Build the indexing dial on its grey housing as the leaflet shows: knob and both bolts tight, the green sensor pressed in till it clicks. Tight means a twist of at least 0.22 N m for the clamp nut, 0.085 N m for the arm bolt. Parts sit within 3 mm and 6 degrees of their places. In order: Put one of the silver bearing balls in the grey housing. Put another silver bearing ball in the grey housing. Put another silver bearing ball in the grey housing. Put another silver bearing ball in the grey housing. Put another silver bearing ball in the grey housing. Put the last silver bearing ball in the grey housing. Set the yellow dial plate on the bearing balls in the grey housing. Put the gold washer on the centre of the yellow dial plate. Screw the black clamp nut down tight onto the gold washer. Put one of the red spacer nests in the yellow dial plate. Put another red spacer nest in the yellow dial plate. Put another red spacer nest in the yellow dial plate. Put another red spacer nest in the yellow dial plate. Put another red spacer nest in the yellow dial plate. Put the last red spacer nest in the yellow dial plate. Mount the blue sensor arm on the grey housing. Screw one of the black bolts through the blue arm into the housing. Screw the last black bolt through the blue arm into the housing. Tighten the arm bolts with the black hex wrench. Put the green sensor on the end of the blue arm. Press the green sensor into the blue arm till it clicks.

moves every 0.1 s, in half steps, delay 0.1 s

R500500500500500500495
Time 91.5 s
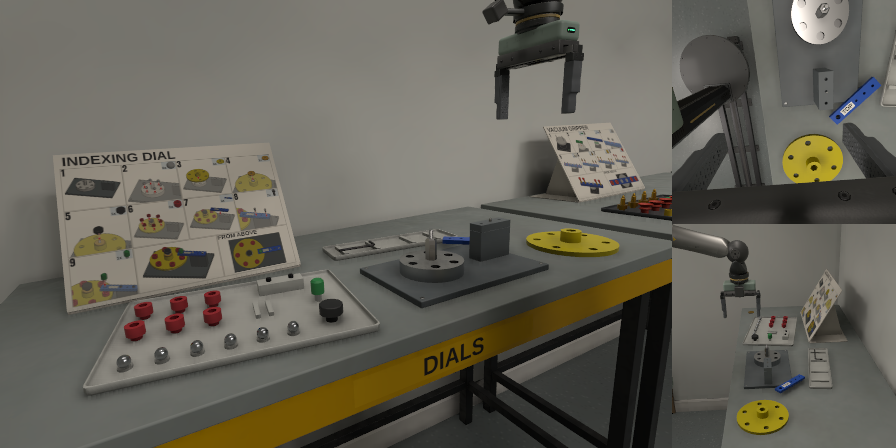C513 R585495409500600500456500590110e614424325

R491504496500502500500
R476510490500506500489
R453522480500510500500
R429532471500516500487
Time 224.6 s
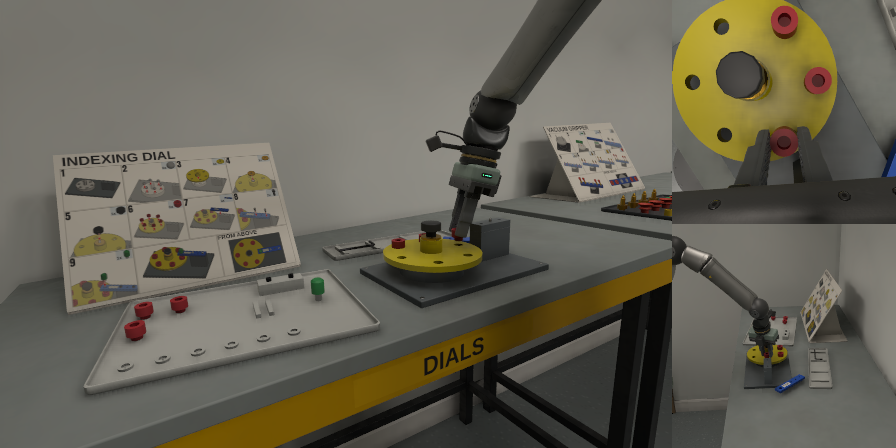C513 R557547420474597499499500600025e597436352

R500508500
R500518500
R500520500501500502500
R500518500
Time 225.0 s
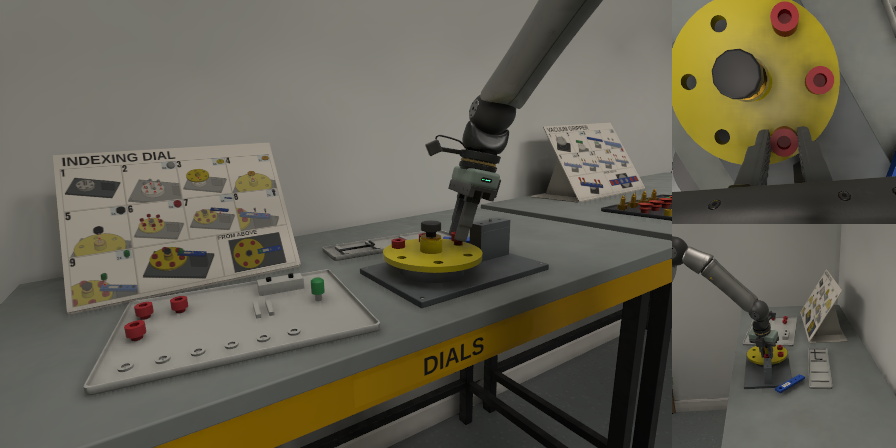C513 R557550420473596500499500600025e596437353

hold
hold
R500502500
hold
R500502500500500500510
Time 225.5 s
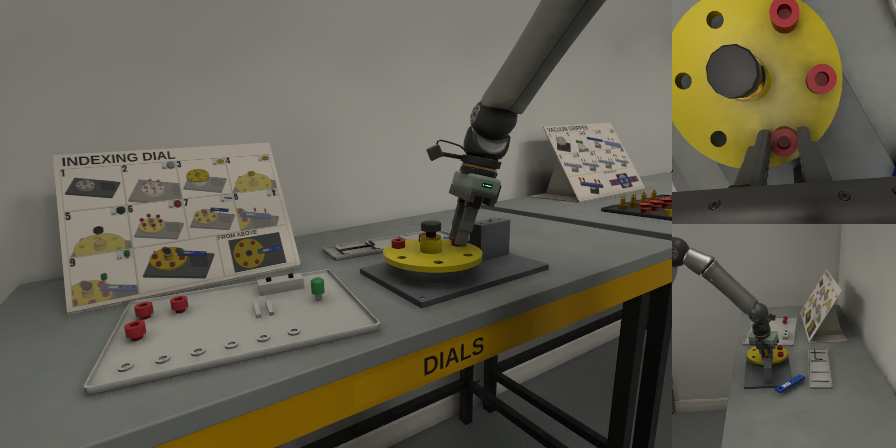C513 R557551420473596500499500600025e596437354

R500502500500500500509
hold
hold
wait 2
R500488500
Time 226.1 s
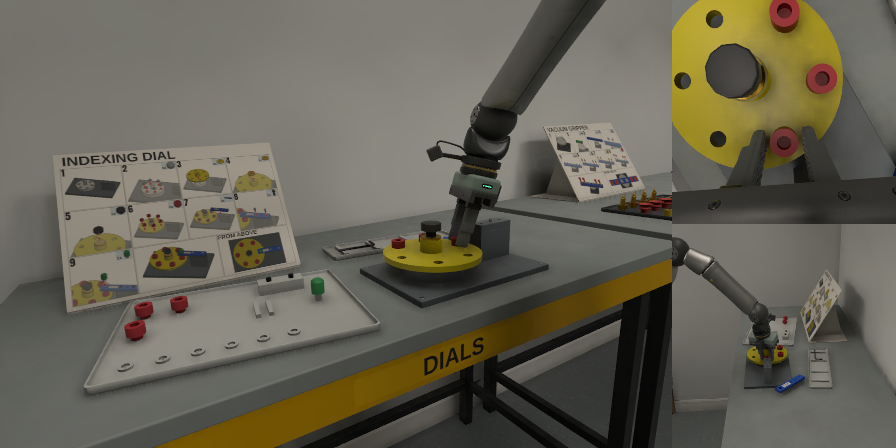C513 R557551420473596500499500600034e596438354

R498472501
R496452499
R487438498
R455432490501504502500
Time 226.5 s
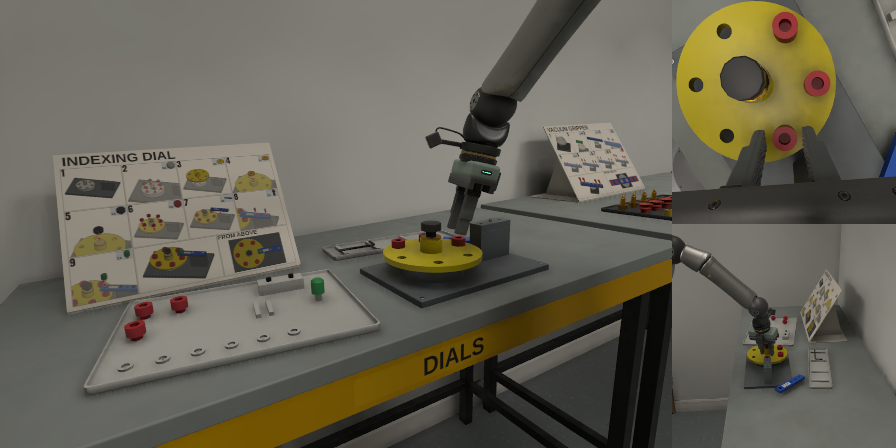C513 R556541420473596500499500600034e598435349

R424438481499508504500
R399456475500510506500
R390476474500510506503
R386488473500510506500
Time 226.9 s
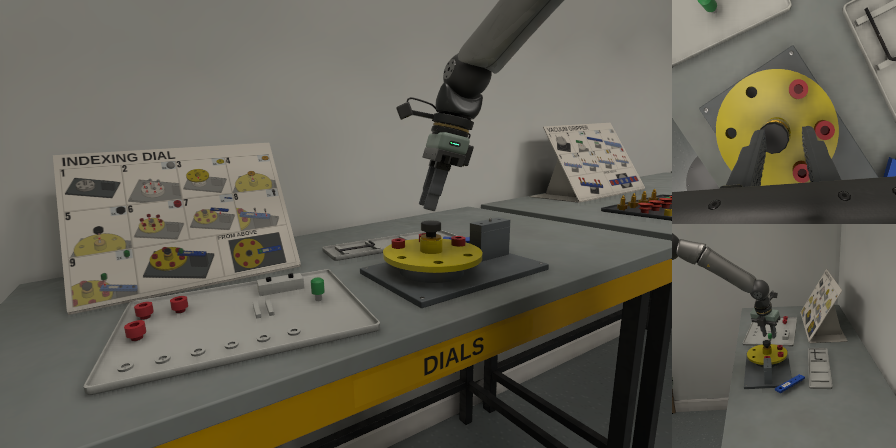C513 R536531415469595502506500600037e594434344

R384494473502510506500
R384498473502512508500
R384500473500512508500
R386500473500510508500
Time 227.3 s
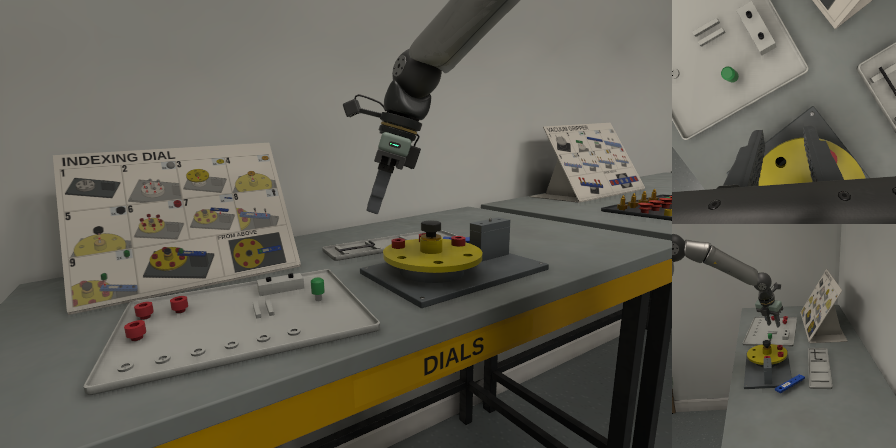C513 R510530408465594505514500599037e584438343

R386502473502510508503
R385506471502510508500e437530485
R386510473502510508500
R384516473502512508500
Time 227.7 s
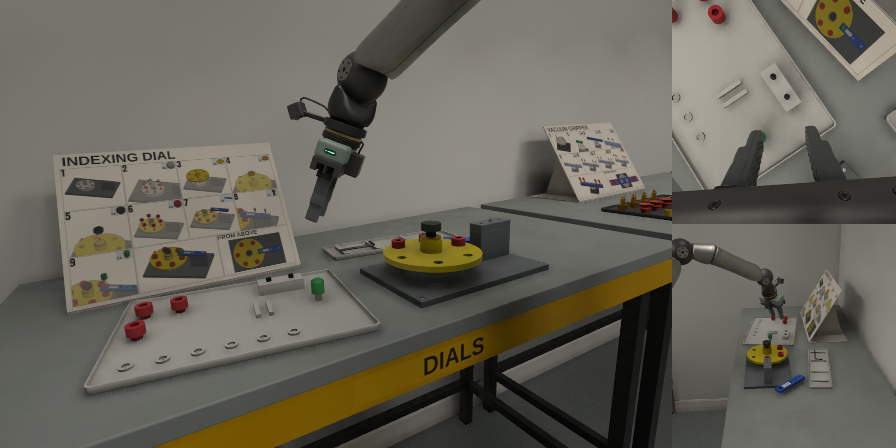C513 R485532402461592509522500598040e570444340

R386522475502512508500
R388528474502510508500
R391534476502510508500
R393540477502510508500
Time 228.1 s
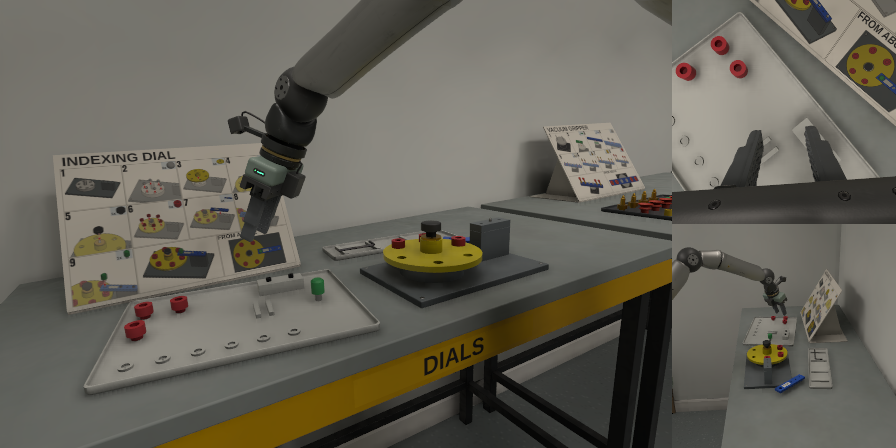C513 R464537397458590513529500596040e559453338

R395544476504510507500
R405544480504510505500
R418542482502508506500
R440534488502506506500
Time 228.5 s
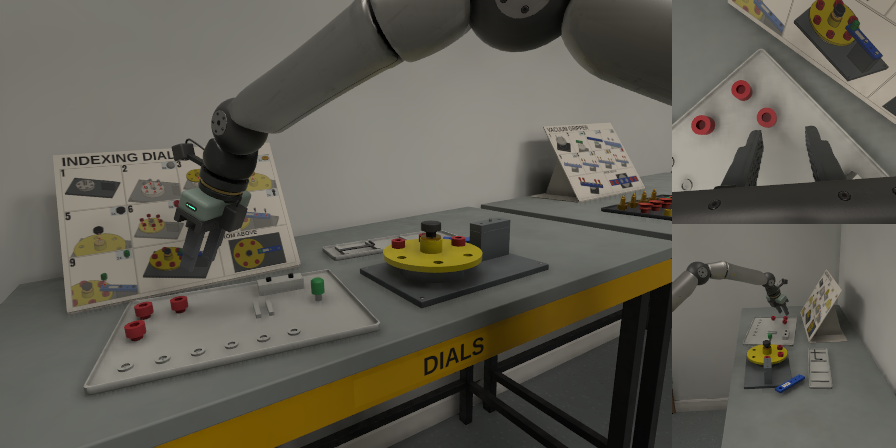C513 R442546391455588517536500593040e545471336

R462522492
R480508497
hold
R501500502
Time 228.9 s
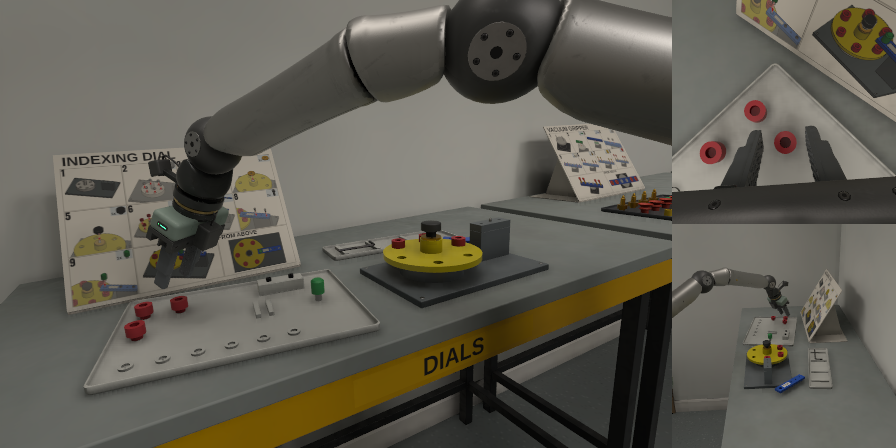C513 R434550389454587519538500593040e539481336

hold
hold
hold
R500510500
R500522500500502500500
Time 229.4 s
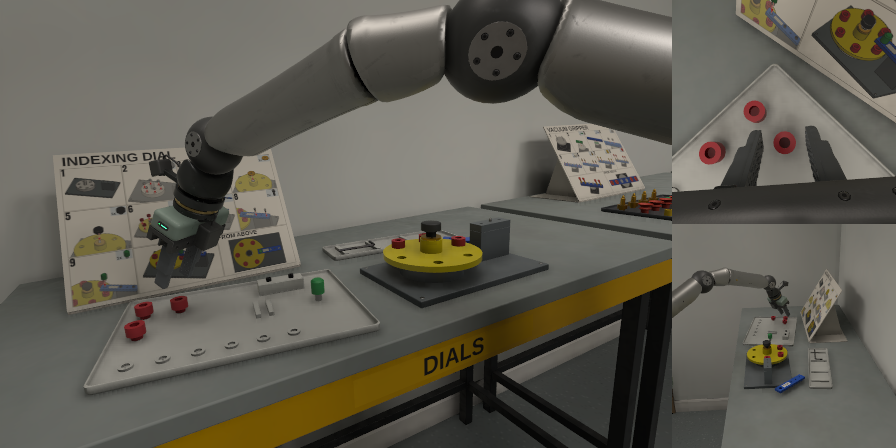C513 R434551389454587519538500593040e539482336

R499534498
R499538498
R500534500
R502526499
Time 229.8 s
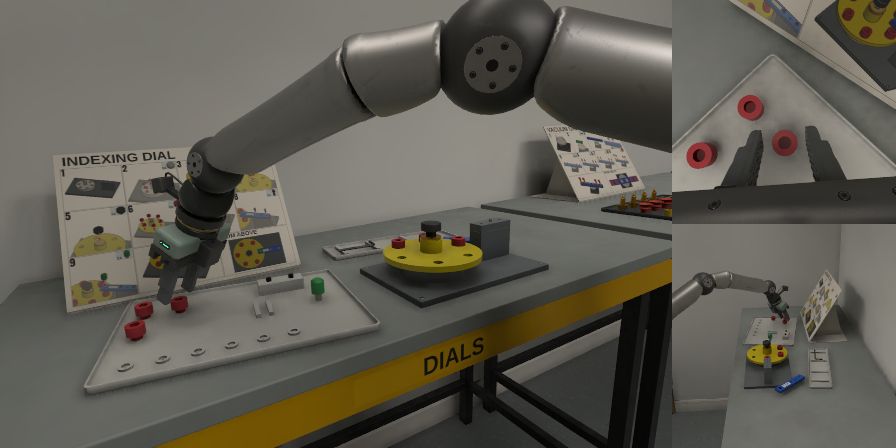C513 R434558389454587519539500592040e538484336

R502514499
R500504500
hold
R500500500500500500460
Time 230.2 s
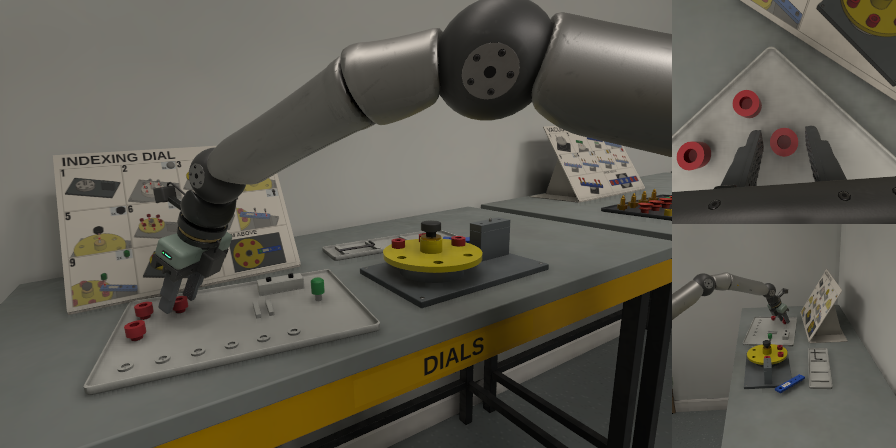C513 R434560389454587519539500592040e538485336

hold
hold
hold
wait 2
R500490500
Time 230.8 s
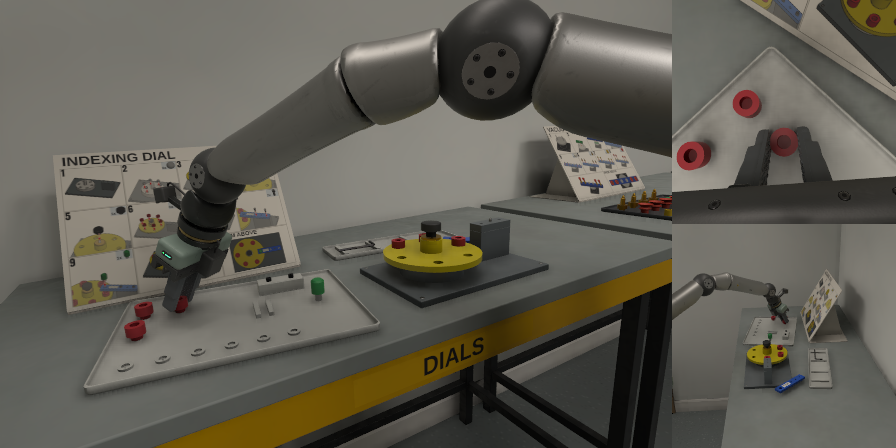C513 R434560389454587519539500592025e538485336

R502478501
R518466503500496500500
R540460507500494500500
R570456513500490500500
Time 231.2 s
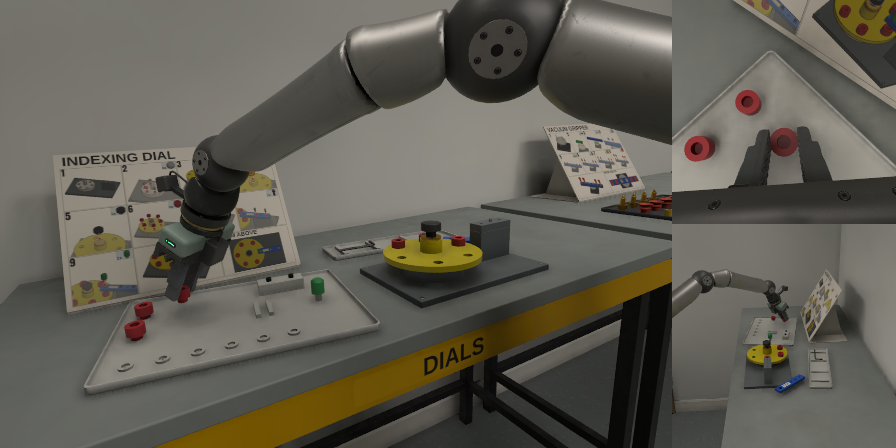C513 R437555390454587519537500593025e539481336

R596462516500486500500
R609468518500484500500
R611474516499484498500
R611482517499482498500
